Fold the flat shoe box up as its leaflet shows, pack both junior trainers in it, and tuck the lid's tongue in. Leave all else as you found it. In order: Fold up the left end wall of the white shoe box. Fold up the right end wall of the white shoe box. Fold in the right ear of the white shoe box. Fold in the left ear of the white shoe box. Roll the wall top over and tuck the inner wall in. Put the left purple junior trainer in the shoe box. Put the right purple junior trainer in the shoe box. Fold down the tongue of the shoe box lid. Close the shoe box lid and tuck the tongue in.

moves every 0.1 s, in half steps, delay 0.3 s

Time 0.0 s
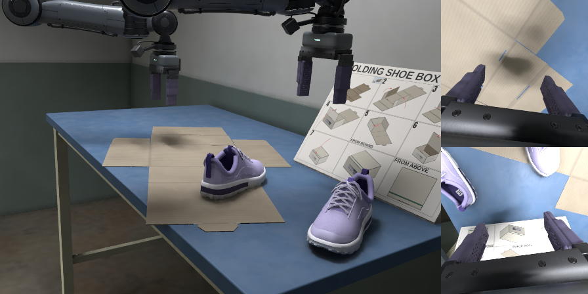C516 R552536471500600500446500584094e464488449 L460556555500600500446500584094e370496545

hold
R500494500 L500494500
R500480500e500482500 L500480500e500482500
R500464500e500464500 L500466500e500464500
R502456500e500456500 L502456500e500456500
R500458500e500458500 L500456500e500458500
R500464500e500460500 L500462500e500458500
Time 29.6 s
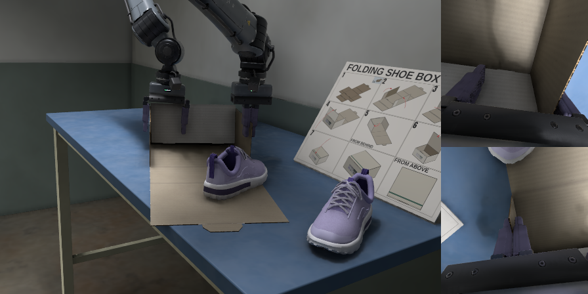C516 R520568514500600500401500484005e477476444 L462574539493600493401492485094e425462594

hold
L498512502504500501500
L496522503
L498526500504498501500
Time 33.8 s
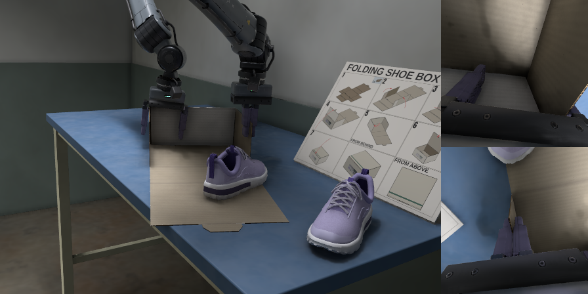C516 R520568514500600500401500484005e477475444 L461578543488599501402489483094e429465593

L496514503
L495516505499500506500
L495516505502500508500
L495516505
hold
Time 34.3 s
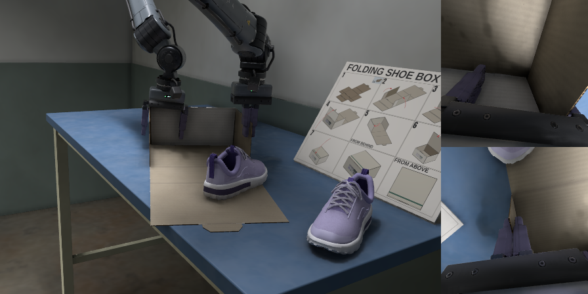C516 R520568514500600500401500484005e477476444 L461578543490599502402490483094e429465593

L494510501493500507500
L496504499489500506500
L497490494485500505500
L498480490482500503500
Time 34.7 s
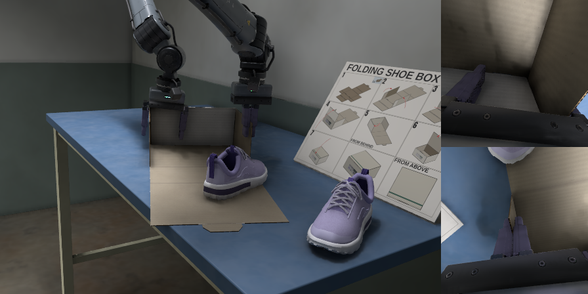C516 R520568514500600500401500484005e477476444 L461578543490599503402490483094e430465593

L500482492486500503500
hold
hold
hold
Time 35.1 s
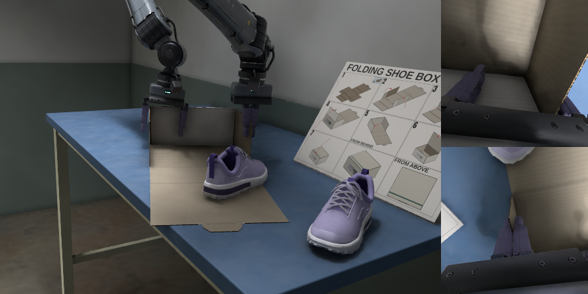C516 R520568514500600500401500484005e477476444 L461576542489599494402488484094e426463595

hold
hold
hold
L498502498
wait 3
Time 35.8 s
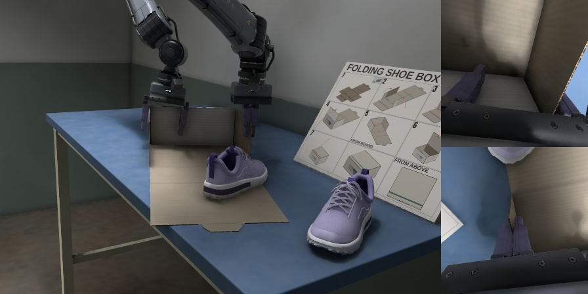C516 R520568514500600500401500484005e477476444 L461575542488599492402487484094e425462596

R498504500500500500540 L498456492506500491500
R498504500500500500540 L495412487513502483500
R498504500500500500540 L487402496511506486500e481482516
R498502500500500500540 L489416516508514490500e483484530
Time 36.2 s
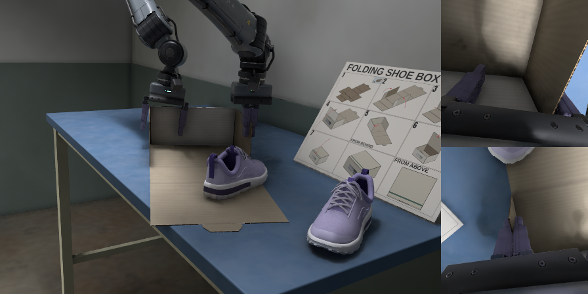C516 R520568514500600500401500484005e477476444 L461574541489599493402488484094e425462596

R500502500500500500540 L496438542505530493500
R500496500500500500540 L506460562501544496500
R500462498500500500540 L516478584500558498500
R498428492500504500540 L521490596500566500500
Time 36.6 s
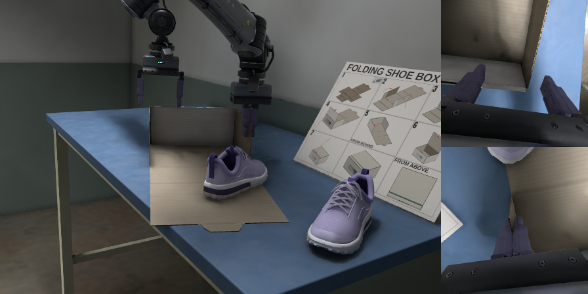C516 R519568514500600500401501484005e477475444 L459554542499600500400499492094e421458600

R495428476500510500540 L523496599502568500500e535498618
R490444459498516502540 L523496599500568500500e542490622
R486468438498526502540 L523496599500568500500e544474624
R481488420500534500540 L524496601500566500500e550460621
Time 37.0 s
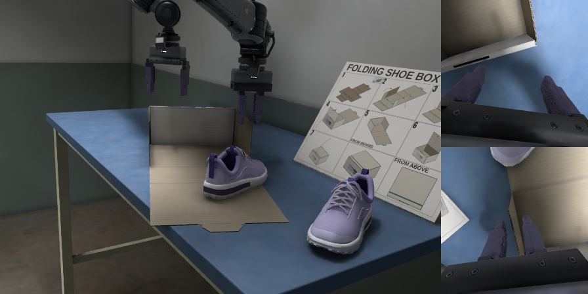C516 R519558513501600501401501486036e473474443 L463550561500600500407500536094e423457620

R480498406500538500540e430454477 L525494597500566500500
R479502402500538500529e425456492 L523494595500566500500
R478504407500538500500e427458504 L519496586500558500500
R479506404498540500500e435462513 L516496572500550500500
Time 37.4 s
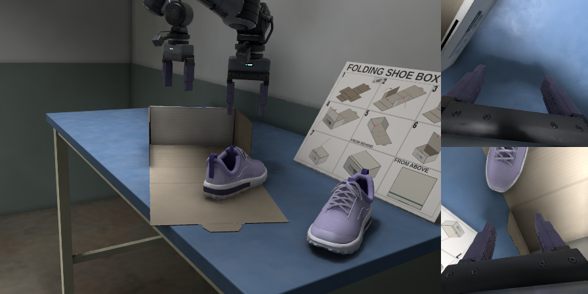C516 R516552498500600500400500507072e458468440 L468549583500600500437500578094e433452647

R481508404498538500500e447470518 L512498553498538502500
R481512412500536500500 L509500537498526502500
R484514428500530500500 L506500519500512500500
R487518445498522500500
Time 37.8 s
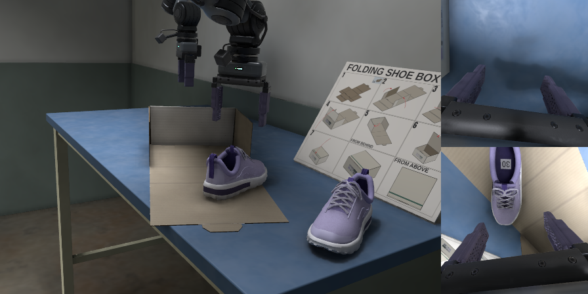C516 R511553479500600501406500533094e442459441 L472548599500600501472500596094e445440666

R494524469498512500500 L500500500500500500500
R498528488
R500518498
hold
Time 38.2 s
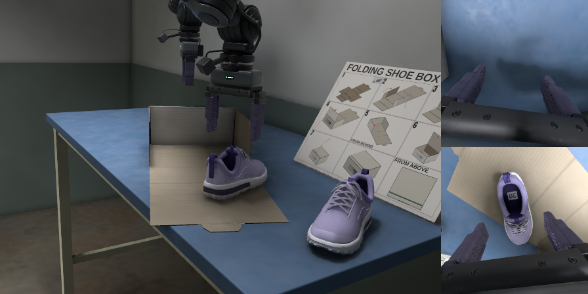C516 R508556463500600500416500554094e436455444 L473548604500600500483500599094e449436671

R500500500
hold
R500506502
R502528508500498500500
R503550516500496500500
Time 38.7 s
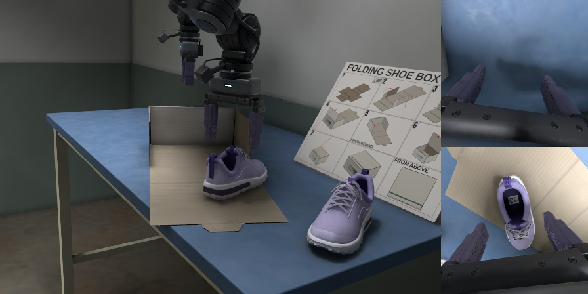C516 R507560462500600500417500555094e436456443 L473548604500600500483500599094e449436671

R502566512 L500500500
R501570504
R500564500
R500554500
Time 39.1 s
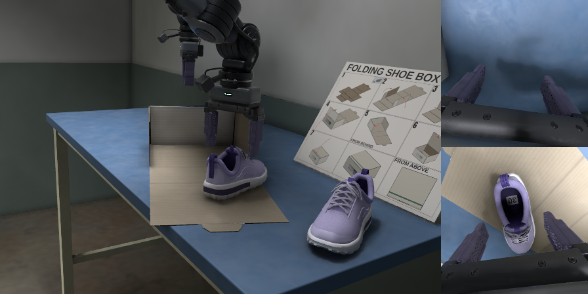C516 R507564463500600500416500554094e439458443 L473548604500600500483500599094e449436671

R500540502
R500528500
R500514500
hold
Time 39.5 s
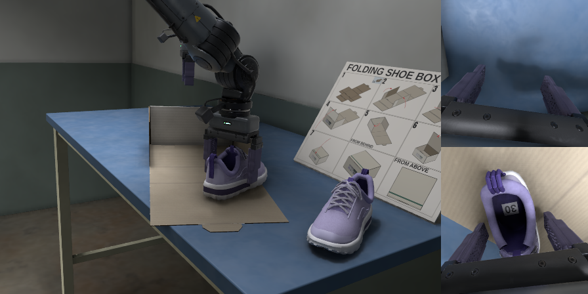C516 R508580464500600500416500554094e446463444 L473548604500600500483500599094e449436670

hold
R500500500500500500460
R500500500500500500460
R500500500500500500460
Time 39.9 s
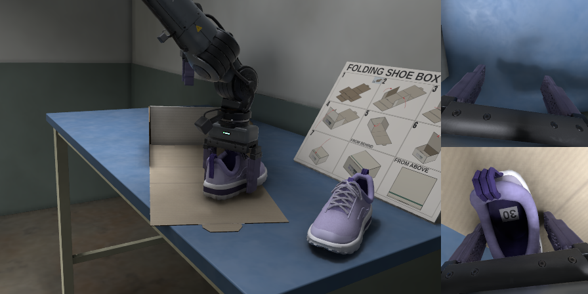C516 R508584464500600500416500554094e448465444 L473548604500600500483500599094e449436670

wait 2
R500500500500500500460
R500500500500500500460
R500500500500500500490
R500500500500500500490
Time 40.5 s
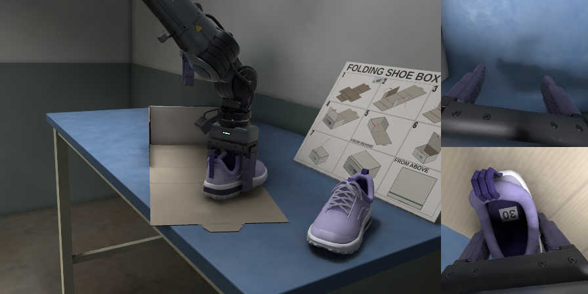C516 R508584464500600500416500554073e448465444 L473548604500600500483500599094e449436670

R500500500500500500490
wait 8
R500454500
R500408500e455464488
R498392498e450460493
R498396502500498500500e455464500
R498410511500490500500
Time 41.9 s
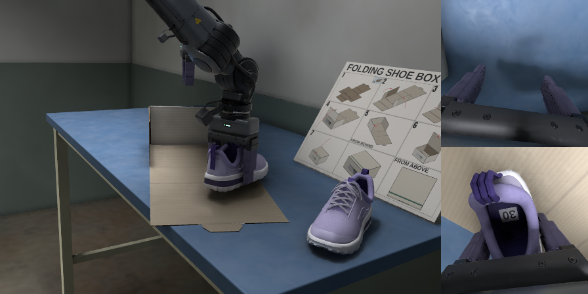C516 R508577464500600500416500554074e446463443 L473548605500600500483500599094e449436670

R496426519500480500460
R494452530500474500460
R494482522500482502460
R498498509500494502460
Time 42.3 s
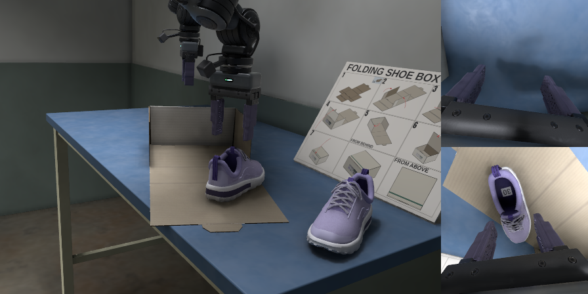C516 R507555465501600500413501549063e436455443 L473548604500600500483500599094e449436671

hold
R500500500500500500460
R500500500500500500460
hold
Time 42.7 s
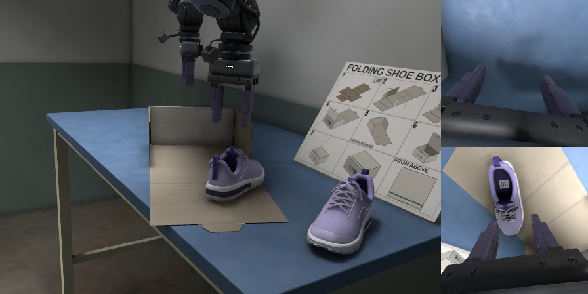C516 R507551469500600500408500540047e436453440 L473548604500600500483500599094e449436671

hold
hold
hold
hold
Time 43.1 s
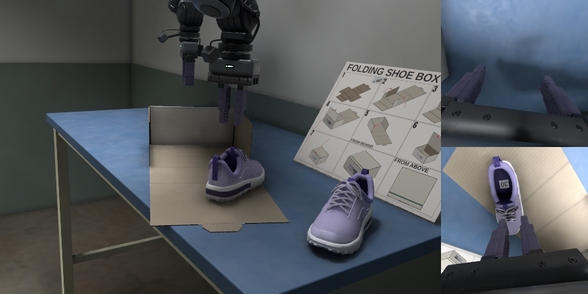C516 R507551469500600500408500540019e436453441 L473548604500600500483500599094e449436671

R502508487500504500540
R505516473500508500540
R505522473500508500540
R504524477500508500540
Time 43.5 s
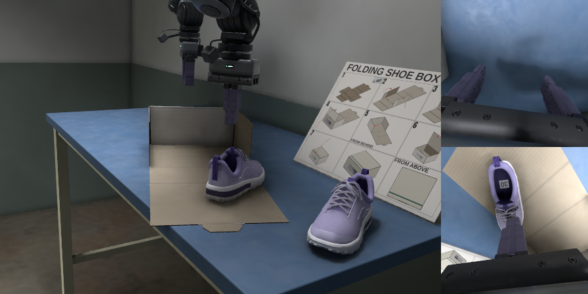C516 R507551469500600500408500540000e436453441 L473548604500600500483500599094e449436671

R503522483500506500540
R502520489500502500540
R501518496500500500540
R500514498500500500540
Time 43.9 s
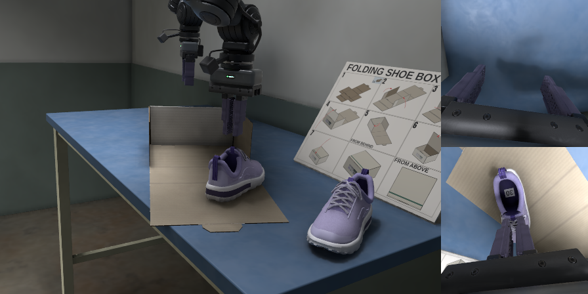C516 R508556463500600500411500546019e437454441 L473548604500600500483500599094e449436671

R500506500500500500539
hold
hold
hold
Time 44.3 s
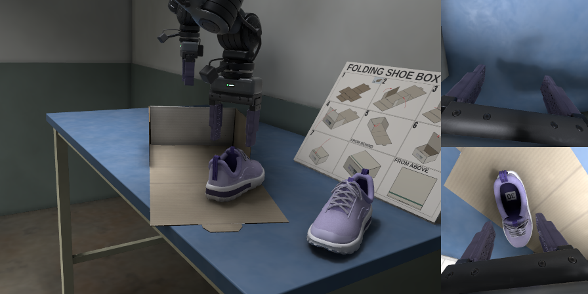C516 R508560462500600500411500546076e438455441 L473548604500600500483500599094e449436671

R500532500
R502562500
R502570500
R500568500
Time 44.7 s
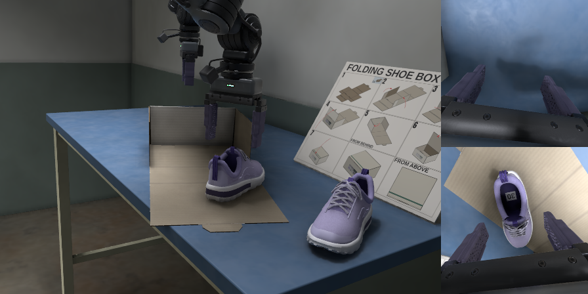C516 R508560462500600500411500546094e438455441 L473548604500600500483500599094e449436671

R498560500
R500550500
R500538500
R500526500
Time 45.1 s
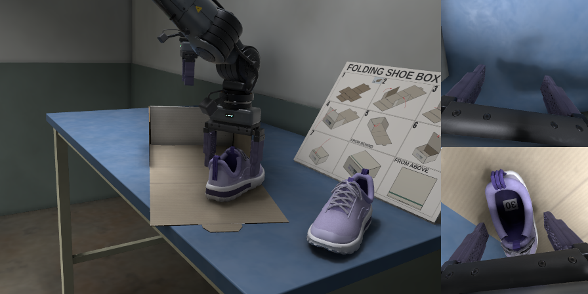C516 R508576462500600500411500546094e444460441 L473548604500600500483500599094e449436671

R498514500
R500504500
hold
R502498500500500500460
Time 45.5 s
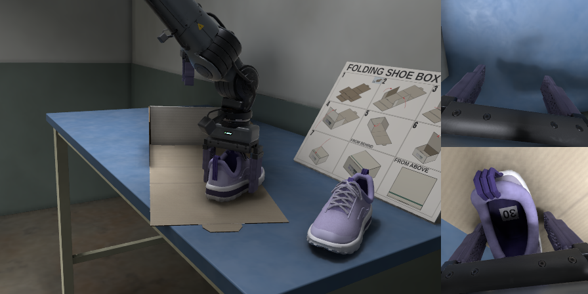C516 R508584462500600500411500546094e448464442 L473548604500600500483500599094e449436671

R500498500500500500460
R500500500500500500460
hold
R500500500500500500460
R500500500500500500460
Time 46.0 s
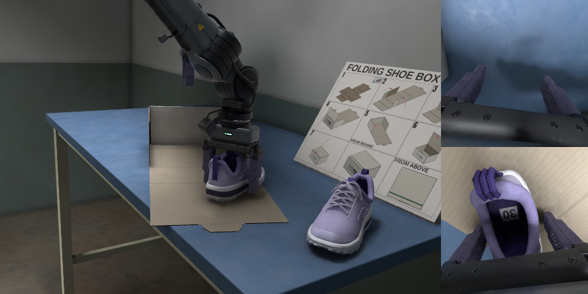C516 R508584462500600500411500546094e449464442 L473548604500600500483500599094e449436671

R500500500500500500490
R500500500500500500490
R500500500500500500490
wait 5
R500456500
R500410500e457464488
R498394498e451460491
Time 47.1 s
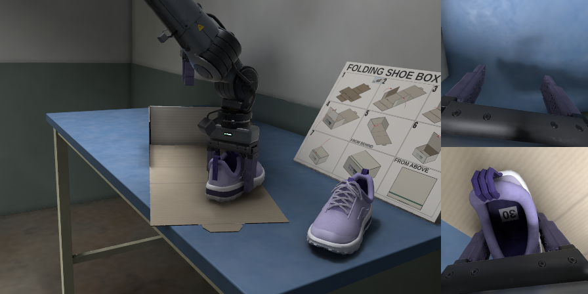C516 R508584462500600500411500546073e449464442 L473548604500600500483500599094e449436671

R498398502500498500500e458464496
R500410508500492500500e467470498
R496424519500484500500
R491446536500470500500
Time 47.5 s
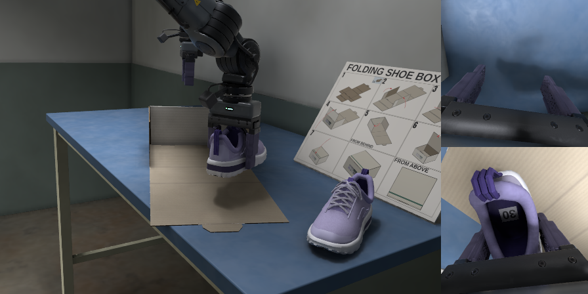C516 R508568462500600500411500546073e441458440 L473548604500600500483500599094e449436671

R487468549500458500500
R488484563500446500500
R485494572500440500500
R484500574500438500500
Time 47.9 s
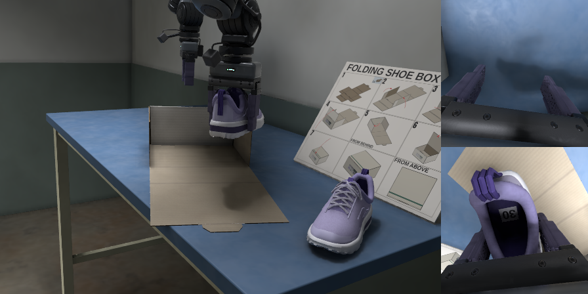C516 R507552465500600500407501537073e437452438 L473548604500600500483500599094e449436670

R482500575502438502500
R481500573502438502500
R480500575502436500500
R480500573500436500500
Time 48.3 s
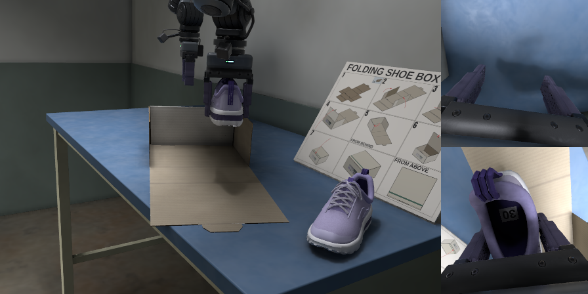C516 R504549482500600499401500490072e448452427 L473548604500600500483500599094e449436670

R480500573500438502500
R478500576502438502500
R478498576502438502500
R480498575500438500500
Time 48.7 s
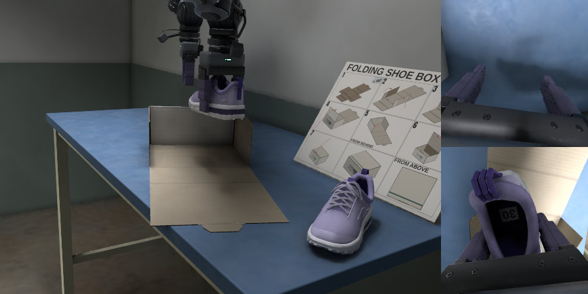C516 R500550497501600499417500444072e467458422 L473548604500600500483500599094e449436670

R478500578500438502500
R482500575500436502500
R480498573500438502500
R484498564500446500500
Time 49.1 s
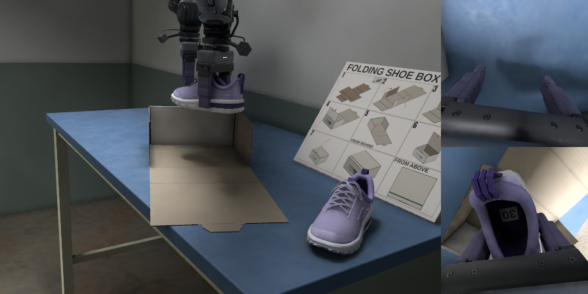C516 R496549514501600499452500412072e483467429 L473548604500600500483500599094e449436670

R486498556502456502500
R490500541502466502500
R493500528500476500500
R497498515500488500500
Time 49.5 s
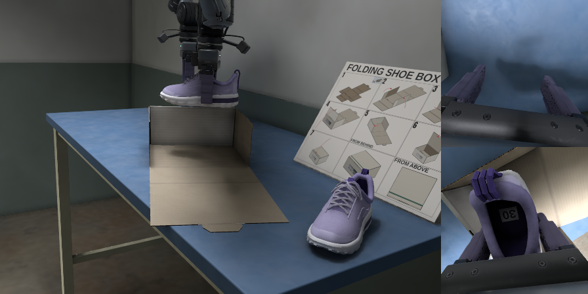C516 R493549528500600499492499400072e489476442 L473548604500600500483500599094e449436670

hold
hold
hold
R502532500
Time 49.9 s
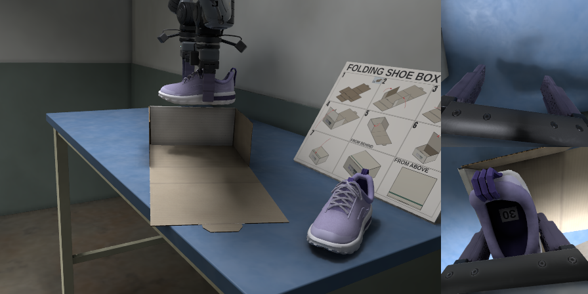C516 R491549537500600500516500401072e489478449 L473548604500600500483500599094e449436670

R502566498
R502576498
R500572500e524506520
R498572500e517506523
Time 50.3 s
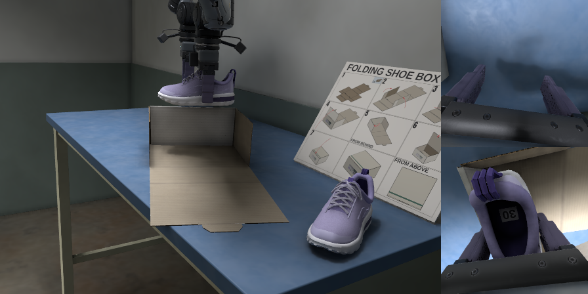C516 R491550536500600500516500401072e491478449 L473548604500600500483500599094e449436670

R500572500e515506526
R502564500
R500552500
R498538500
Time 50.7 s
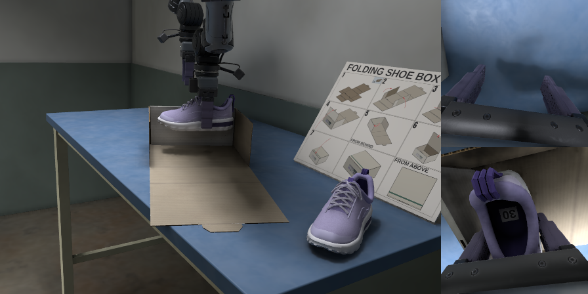C516 R491569536500600500516500401072e498480454 L473548604500600500483500599094e449436671

R500528500500500500511
R500514498
hold
hold
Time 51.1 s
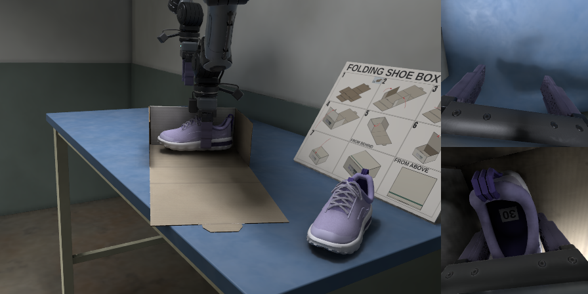C516 R491582536500600500516500401072e500481459 L473548604500600500483500599094e449436670

hold
R500500500
hold
hold
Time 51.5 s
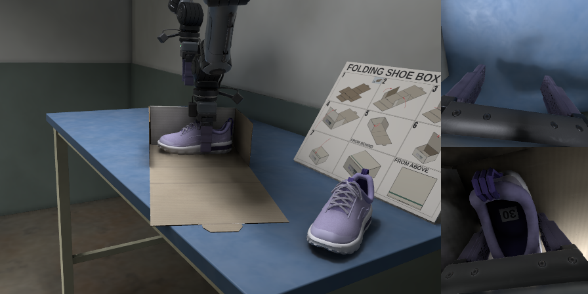C516 R491583536500600500516500401075e500481460 L473548604500600500483500599094e449436670

R500454500
R500406500
R502392498
R503398495500498500510
R511414482500496500500
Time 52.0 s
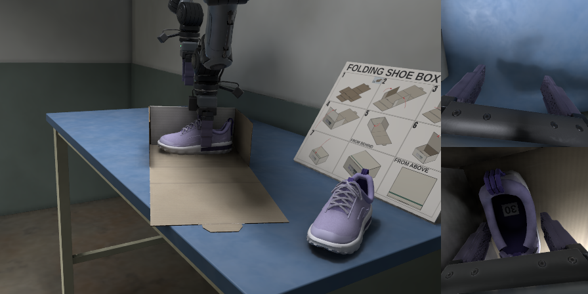C516 R491576536500600500516500401083e500480458 L473548605500600500483500599094e449436671

R521434463498492500500
R536458442498488500500
R546480424500484500500
R554496410500482500500e472466438
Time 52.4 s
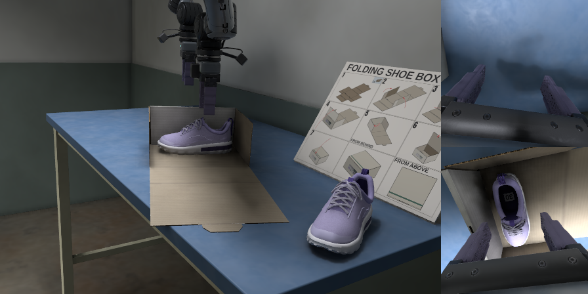C516 R493556533500600501518501402083e494478448 L473548604500600500483500599094e449436671

R557502407500480500500e475466444
R557502407500480498500e484466448
R557500407500482498500e501464451
R557502405498482500500
